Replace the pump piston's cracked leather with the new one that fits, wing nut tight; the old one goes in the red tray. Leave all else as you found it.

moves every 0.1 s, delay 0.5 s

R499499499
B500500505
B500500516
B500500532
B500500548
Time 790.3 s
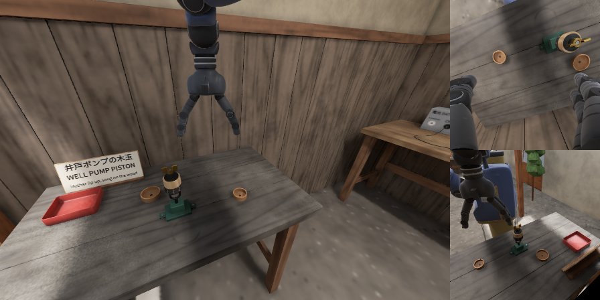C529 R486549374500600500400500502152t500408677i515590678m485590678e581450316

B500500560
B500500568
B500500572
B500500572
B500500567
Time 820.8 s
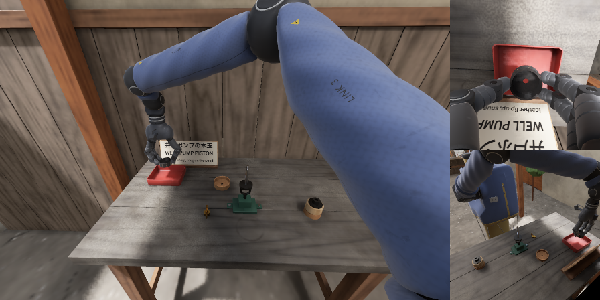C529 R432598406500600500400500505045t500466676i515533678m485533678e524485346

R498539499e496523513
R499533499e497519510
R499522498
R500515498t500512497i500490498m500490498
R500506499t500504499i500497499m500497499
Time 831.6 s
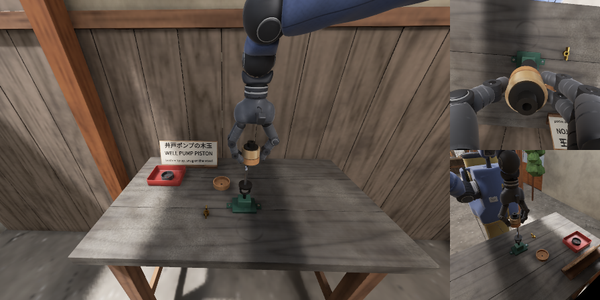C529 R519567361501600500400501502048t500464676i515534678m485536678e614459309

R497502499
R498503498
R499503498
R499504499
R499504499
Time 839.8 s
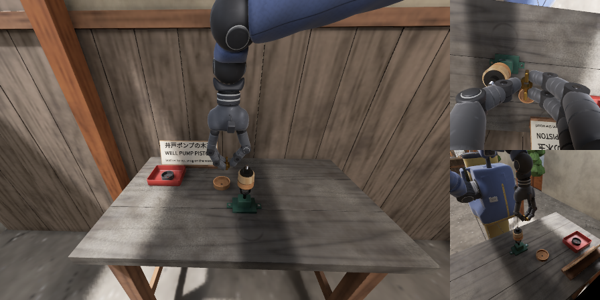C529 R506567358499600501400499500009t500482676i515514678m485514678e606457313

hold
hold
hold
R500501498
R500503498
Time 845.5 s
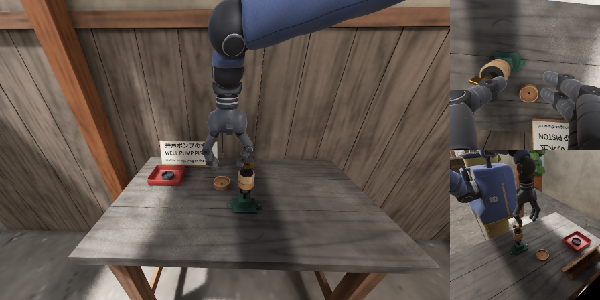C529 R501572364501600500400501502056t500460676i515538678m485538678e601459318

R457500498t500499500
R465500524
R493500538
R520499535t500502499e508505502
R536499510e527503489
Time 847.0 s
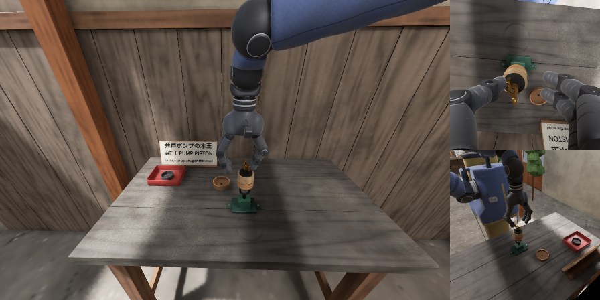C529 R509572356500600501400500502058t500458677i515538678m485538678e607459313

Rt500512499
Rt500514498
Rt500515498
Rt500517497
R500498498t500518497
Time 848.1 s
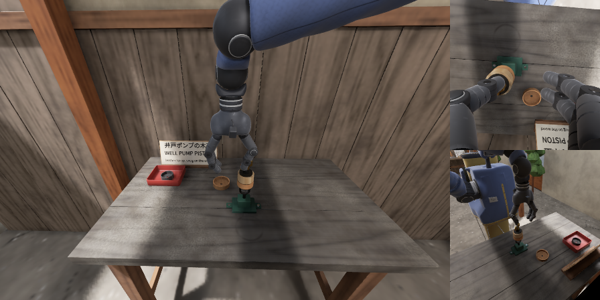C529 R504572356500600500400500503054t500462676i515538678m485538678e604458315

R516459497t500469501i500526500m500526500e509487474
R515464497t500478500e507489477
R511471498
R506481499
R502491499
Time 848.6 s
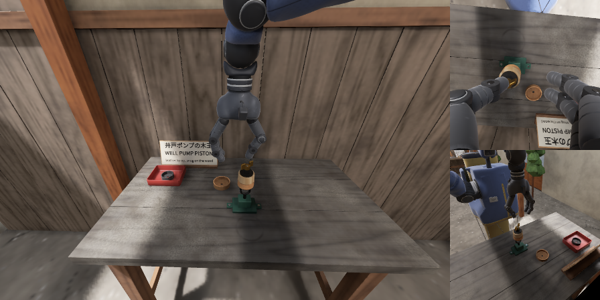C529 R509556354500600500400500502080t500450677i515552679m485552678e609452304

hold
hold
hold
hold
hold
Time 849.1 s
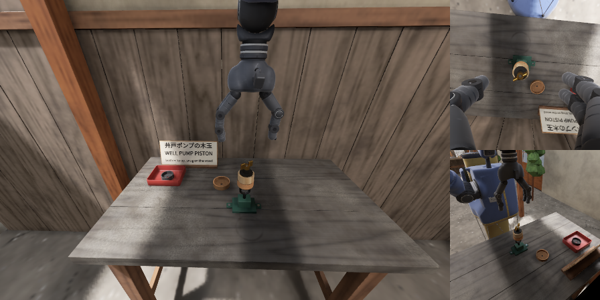C529 R514544354499600500400499502119t500429677i515570678m485570678e611448296

R499500498
hold
hold
hold
hold
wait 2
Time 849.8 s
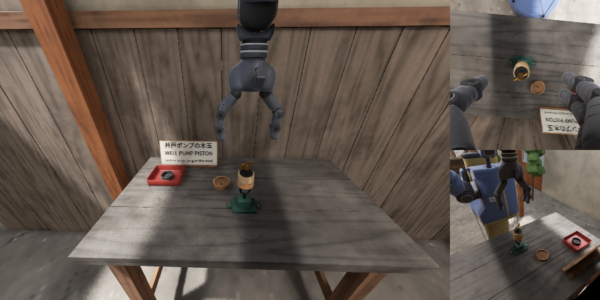C529 R515544353500600500400500502119t500428677i515570678m485570678e611448296

hold
hold
hold
hold
hold
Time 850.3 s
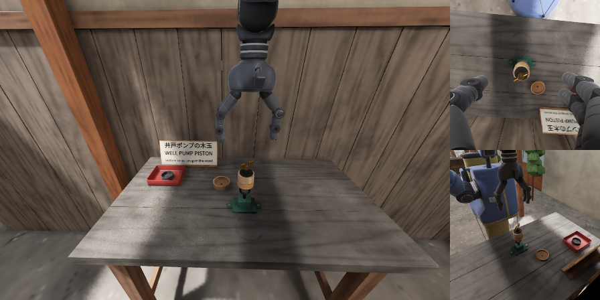C529 R515544353500600500400500502119t500428677i515570678m485570678e611448296

hold
hold
hold
hold
hold
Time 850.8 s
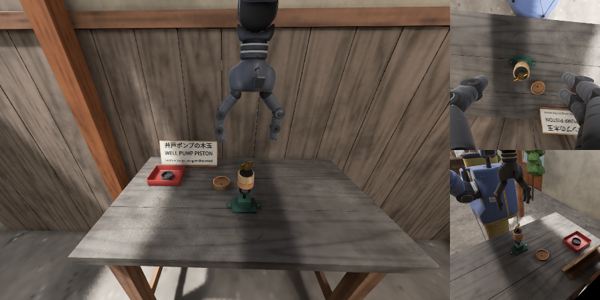C529 R515544353500600500400500502119t500428677i515570678m485570678e611448296

done
